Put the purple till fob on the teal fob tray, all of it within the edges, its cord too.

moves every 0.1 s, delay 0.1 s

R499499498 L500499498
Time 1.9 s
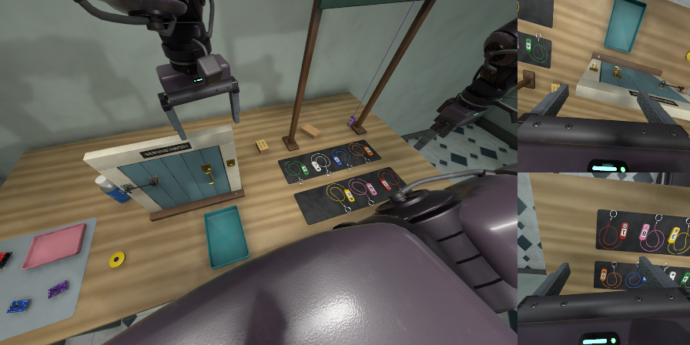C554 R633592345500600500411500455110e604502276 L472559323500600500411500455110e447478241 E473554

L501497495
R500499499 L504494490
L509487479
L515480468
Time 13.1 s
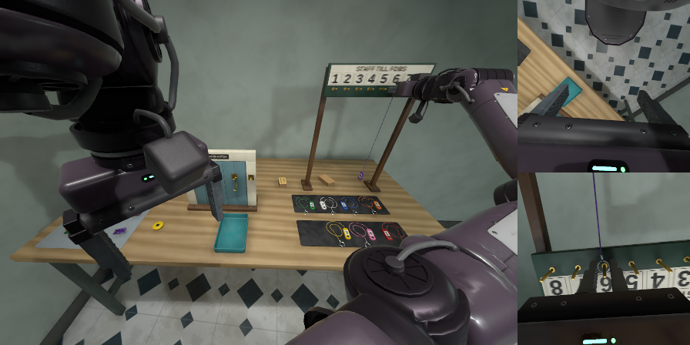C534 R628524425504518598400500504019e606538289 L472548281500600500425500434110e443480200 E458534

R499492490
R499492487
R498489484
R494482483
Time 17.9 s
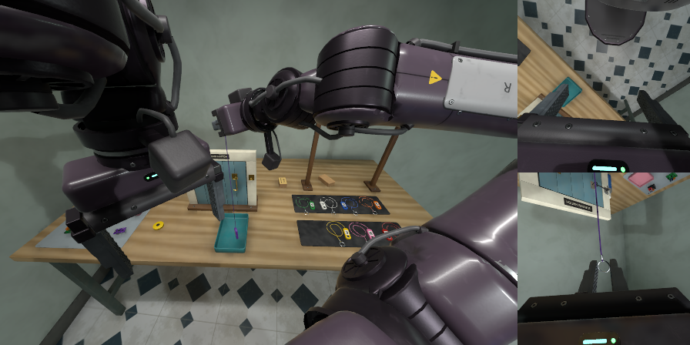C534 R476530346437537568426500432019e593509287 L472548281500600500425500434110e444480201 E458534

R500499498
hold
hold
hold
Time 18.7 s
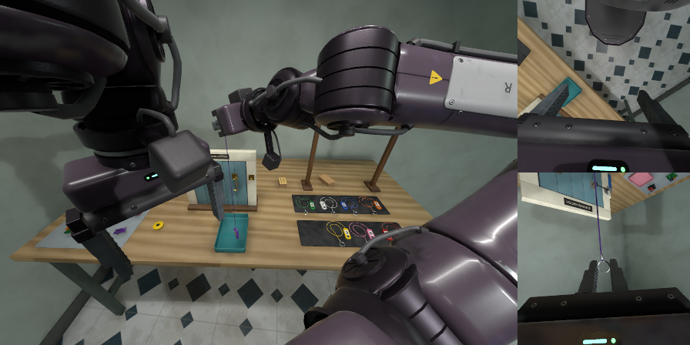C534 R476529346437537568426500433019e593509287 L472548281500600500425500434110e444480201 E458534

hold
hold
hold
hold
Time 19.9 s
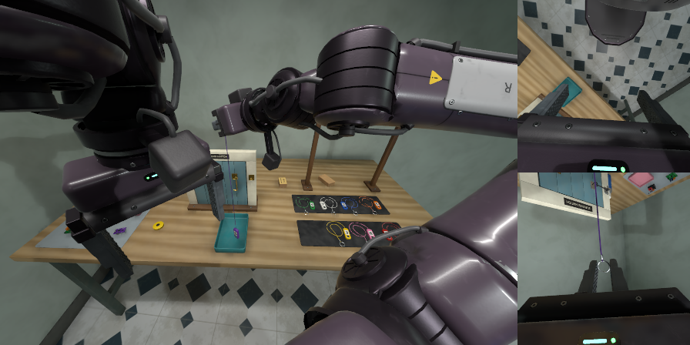C534 R476530346437537568426500432019e593509287 L472548281500600500425500434110e444480201 E458534

hold
hold
hold
hold
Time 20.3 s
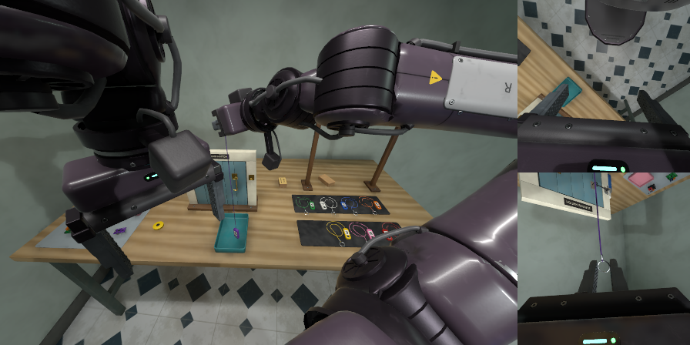C534 R476529346437537568426500432019e593509287 L472548281500600500425500434110e444480201 E458534

hold
hold
hold
hold
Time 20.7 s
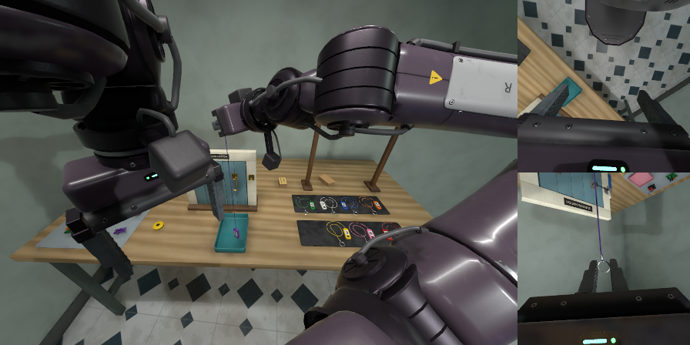C534 R476529346437537568426500432019e593509287 L472548281500600500425500434110e444480201 E458534

hold
hold
hold
hold
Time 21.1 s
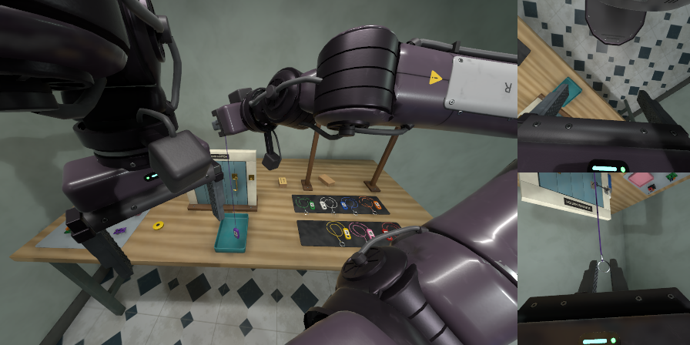C534 R476529346437537568426500432019e593509287 L472548281500600500425500434110e444480201 E458534

hold
hold
hold
R500506498
R500514500
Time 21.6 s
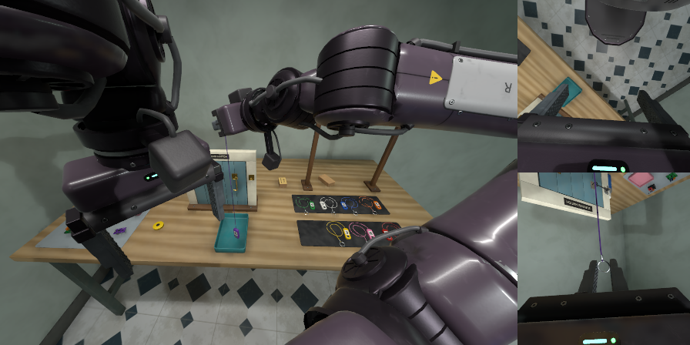C534 R476531345437537568426500432019e593510287 L472548281500600500425500434110e444480201 E458534

R501521511
R503524523
R504525534e503518520
R505523540
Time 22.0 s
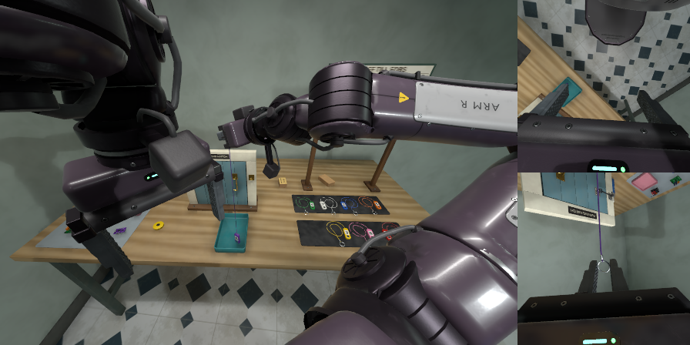C534 R477541355437537568426500432019e594516294 L472548281500600500425500434110e444480201 E458534

R505522539
R505522534
R503526522500500499500
R502531510499500498500e499510509
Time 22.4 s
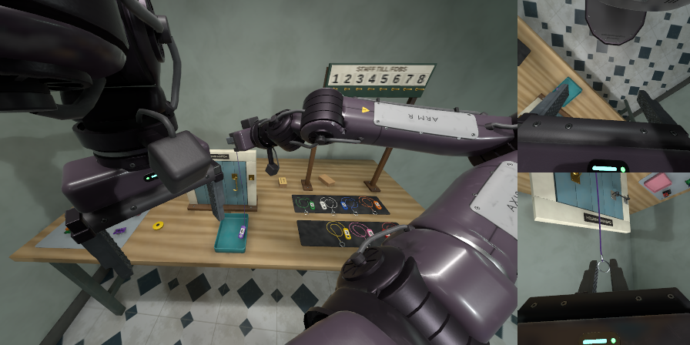C534 R479552370437538568426500432019e595524301 L472548281500600500425500434110e444480200 E458534

R500535501498500497500e498506508
R498536495496500497500e496506510
R493536492495500496500e492509517
R488536491494500495500e486509523
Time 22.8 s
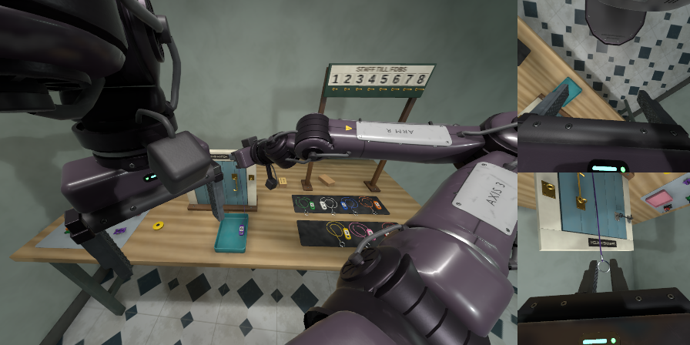C534 R478568370439544566426500432019e593527306 L472548281500600500425500434110e443480201 E458534

R485536491494500494500e479500524
R482535489494500494500e472486521
R478535480494500494500e462472518
R476536471494500495500e455468517
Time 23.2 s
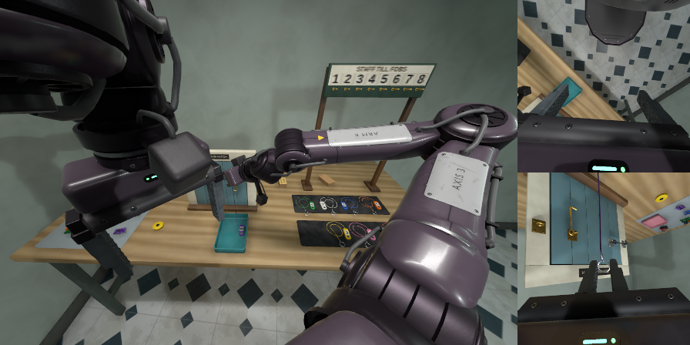C534 R470584365444556562426500433019e580521315 L472548281500600500425500434110e444480200 E458534

R488536465494499495500
R504536467494499494500
R517536482494499495500
R521536501494500495500
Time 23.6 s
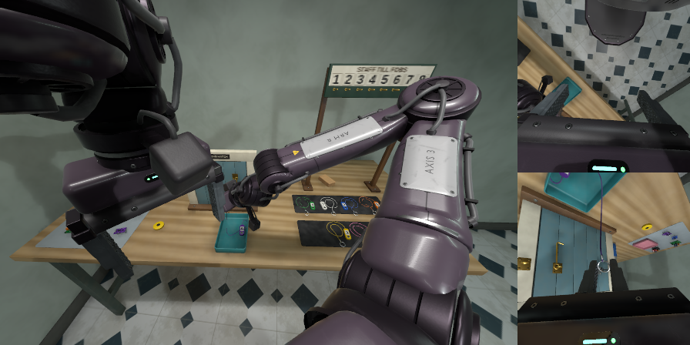C534 R470601353449565556427500432019e573518320 L472548281500600500425500434110e444480201 E458534

R515536521494500494500
R506536532494500494500
R494536528494500494500e468500516
R485535516495500494500e456497518
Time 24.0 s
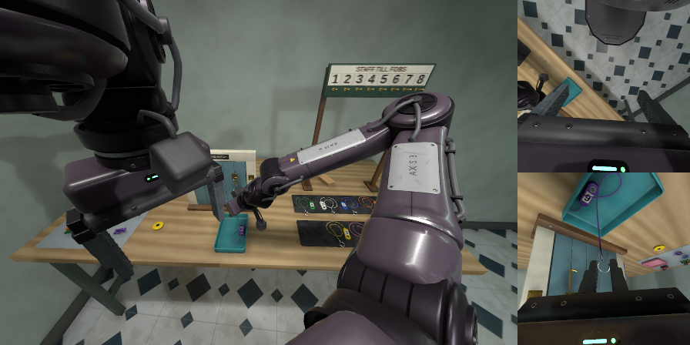C534 R472617364455574549427500432019e566522325 L472548281500600500425500434110e443480200 E458534

R482534494495500495500e454500517
R486534474494500495500e458503514
R496534462495500495500e468506510
R506534459496500496500e478510508
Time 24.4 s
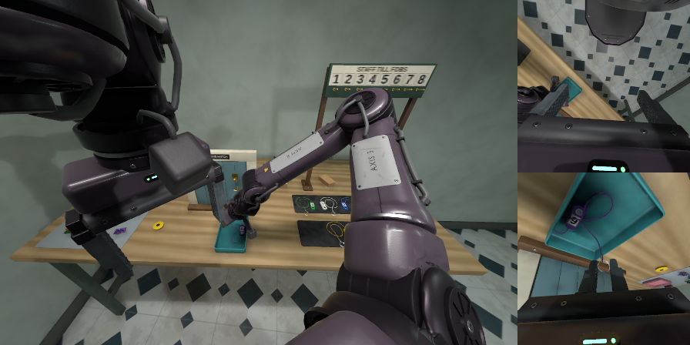C534 R468633357461582543427501432019e549523331 L472548281500600500425500434110e444480200 E458534

R511528470497500498500e489511506
R512521483498500499500
R508511492499499499500
R503503497
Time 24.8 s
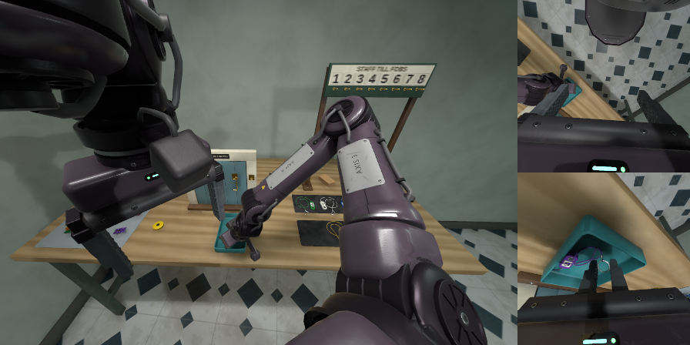C534 R472643348463584540427500432019e547527333 L472547281500600500425500434110e444480200 E458534

hold
hold
hold
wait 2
R500499500
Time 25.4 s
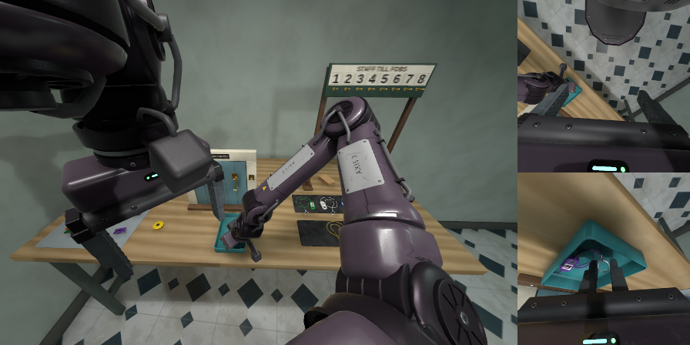C534 R472643348463584540427500432019e547527333 L472547281500600500425500434110e444480200 E458534

hold
hold
hold
R500499499500500500515
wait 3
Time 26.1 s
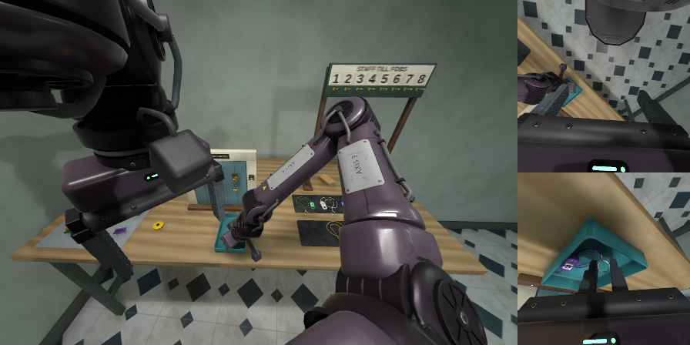C534 R472643348463584540427500432024e547527333 L472547281500600500425500434110e444480200 E458534

hold
hold
R500494498
R500486498
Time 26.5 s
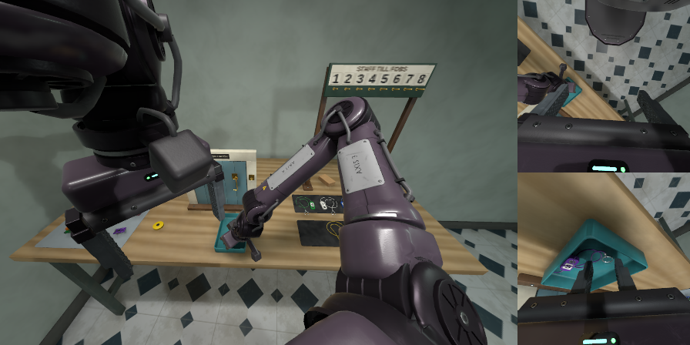C534 R472642348463584540427500432034e547526333 L472547281500600500425500434110e444480200 E458534

R501474498
R503460496
R506452493
R508451490e526479481
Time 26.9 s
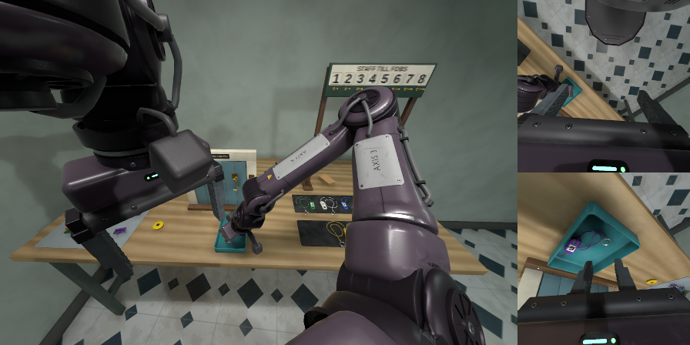C534 R473626347463584540427500431034e557519327 L472547281500600500425500434110e444480200 E458534

R508458491
R506470492
R504484495
R501493498
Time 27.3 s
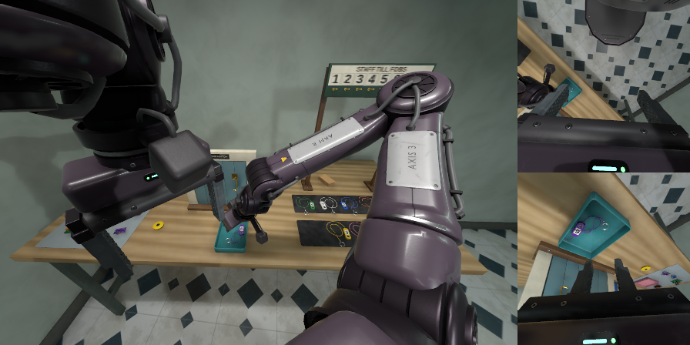C534 R476613344463584540427500432034e565515322 L472547281500600500425500434110e444480201 E458534

hold
hold
hold
hold
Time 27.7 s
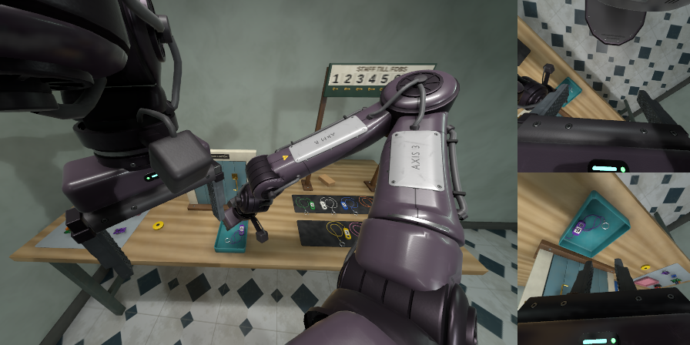C534 R476613344463584540427500432034e565514321 L472548281500600500425500434110e444480201 E458534

hold
R500500498
hold
R500499498
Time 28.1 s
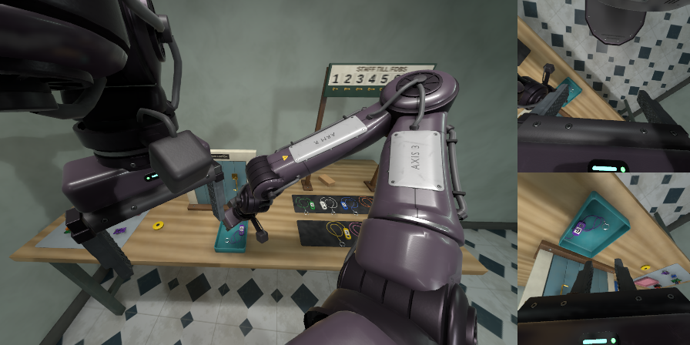C534 R476613344463584540427500432034e565514321 L472547281500600500425500434110e444480201 E458534

hold
hold
hold
hold
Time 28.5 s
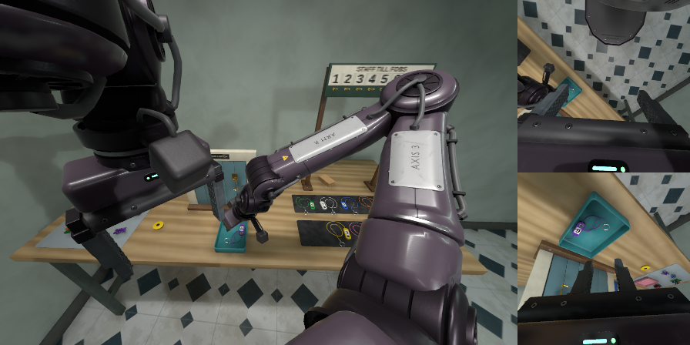C534 R476613344463584540427500432034e565514321 L472547281500600500425500434110e444480201 E458534

hold
hold
hold
hold
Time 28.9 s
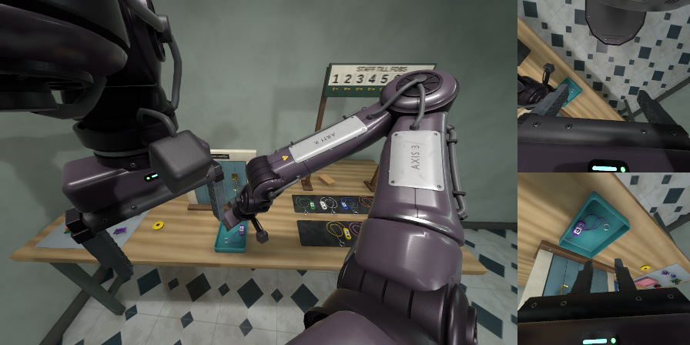C534 R476613344463584540427500432034e565514321 L472547281500600500425500434110e444480201 E458534

hold
hold
hold
hold
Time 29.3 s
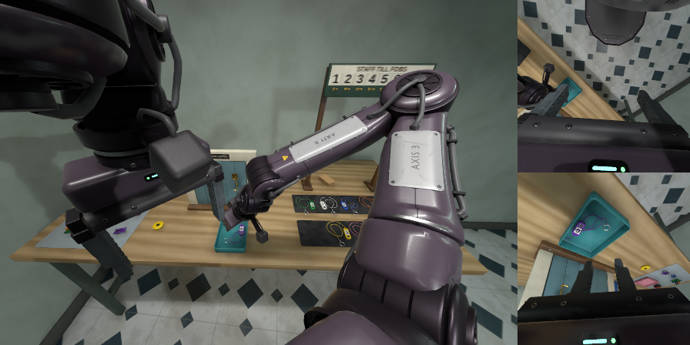C534 R476613344463584540427500432034e565514321 L472547281500600500425500434110e444480201 E458534

hold
hold
hold
hold
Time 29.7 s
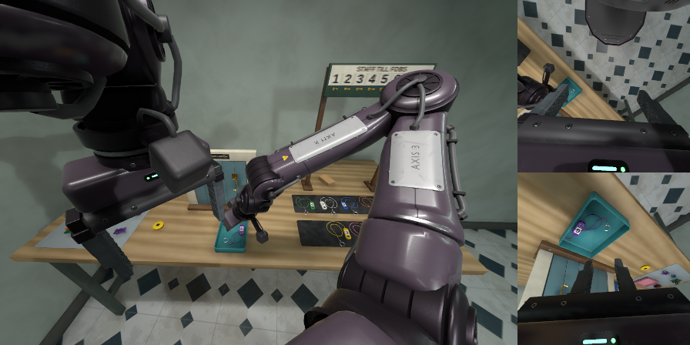C534 R476613344463584540427500432034e565514321 L472547281500600500425500434110e444480201 E458534

hold
hold
hold
hold
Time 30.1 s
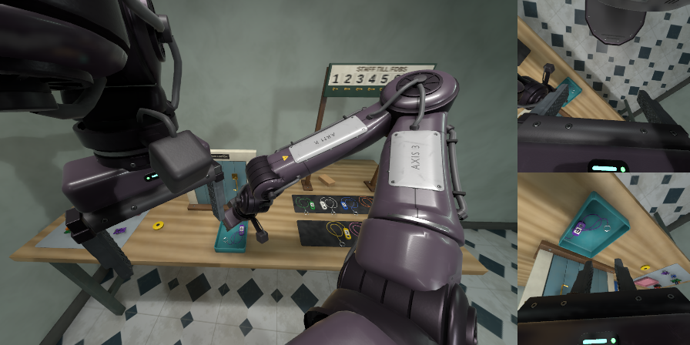C534 R476613344463584540427500432034e565514321 L472547281500600500425500434110e444480201 E458534

hold
hold
hold
hold
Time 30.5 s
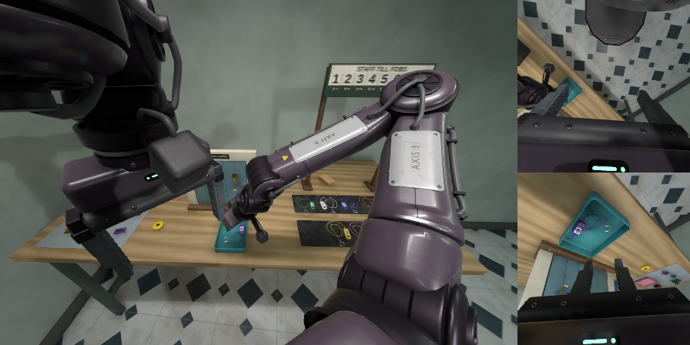C534 R476613344463584540427500432034e565514321 L472547281500600500425500434110e444480201 E458534

hold
hold
hold
hold
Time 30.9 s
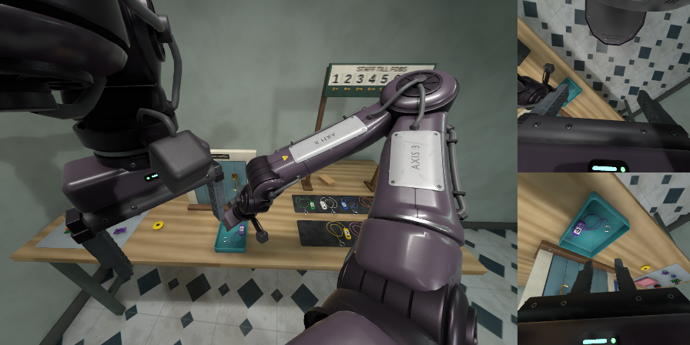C534 R476613344463584540427500432034e565514321 L472547281500600500425500434110e444480201 E458534

hold
hold
hold
hold
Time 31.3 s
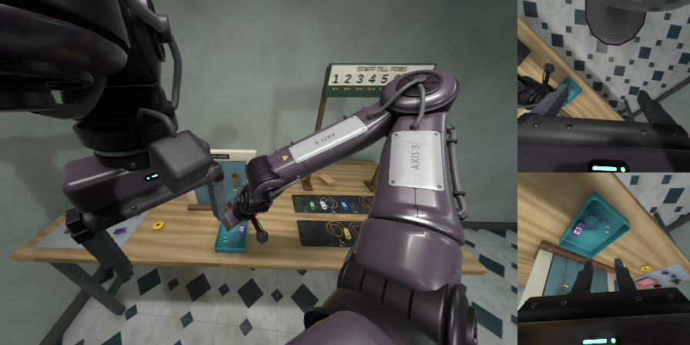C534 R476613344463584540427500432034e565514321 L472547281500600500425500434110e444480201 E458534

hold
hold
hold
hold
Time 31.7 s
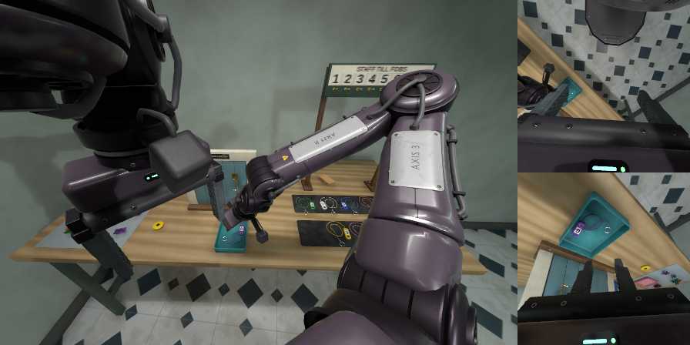C534 R476613344463584540427500432034e565514321 L472547281500600500425500434110e444480201 E458534

hold
hold
hold
hold
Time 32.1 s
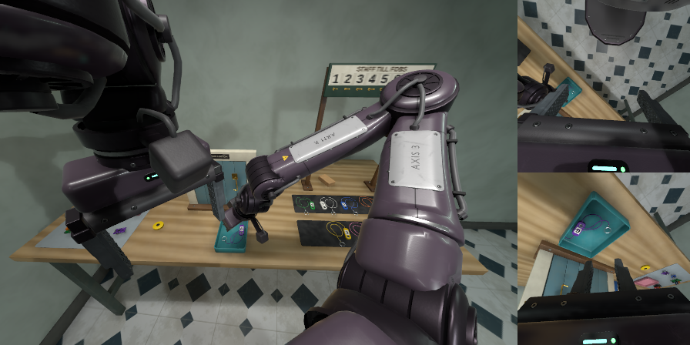C534 R476613344463584540427500432034e565514321 L472547281500600500425500434110e444480201 E458534

hold
hold
hold
hold
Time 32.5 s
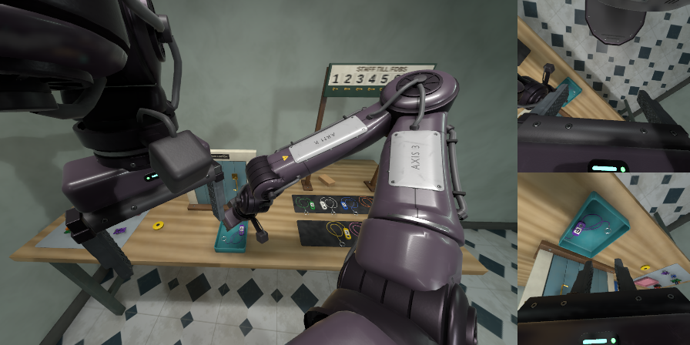C534 R476613344463584540427500432034e565514321 L472547281500600500425500434110e444480201 E458534

hold
hold
hold
hold
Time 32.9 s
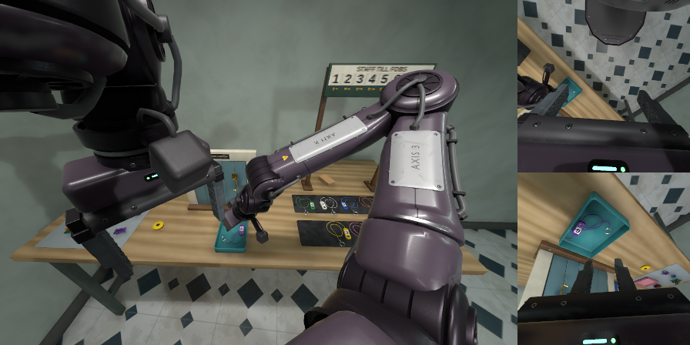C534 R476613344463584540427500432034e565514321 L472547281500600500425500434110e444480201 E458534

hold
hold
hold
hold
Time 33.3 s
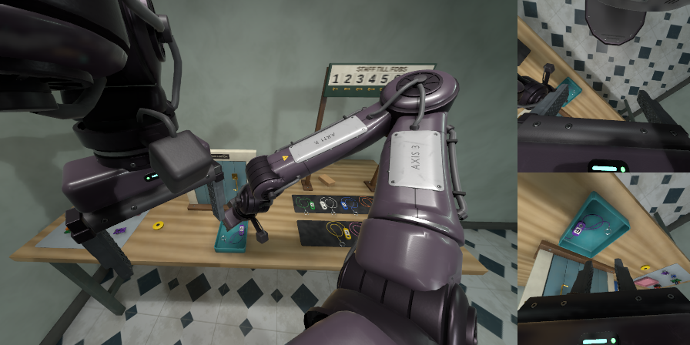C534 R476613344463584540427500432034e565514321 L472547281500600500425500434110e444480201 E458534

hold
hold
hold
hold
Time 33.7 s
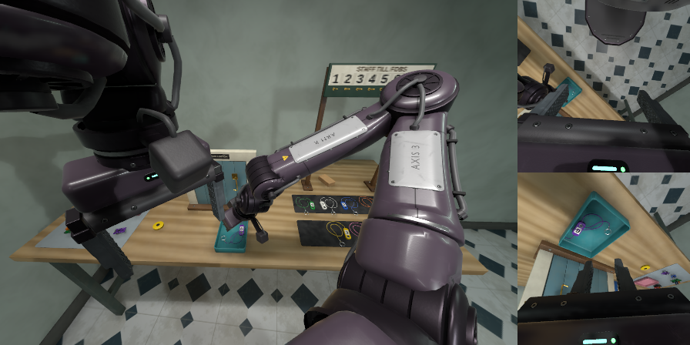C534 R476613344463584540427500432034e565514321 L472547281500600500425500434110e444480201 E458534

hold
hold
hold
hold
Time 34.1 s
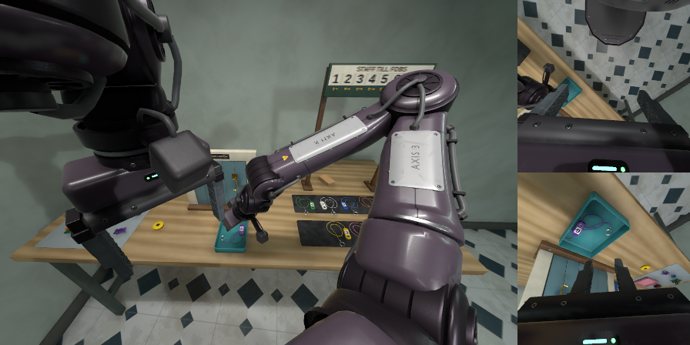C534 R476613344463584540427500432034e565514321 L472547281500600500425500434110e444480201 E458534

hold
hold
hold
hold
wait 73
done
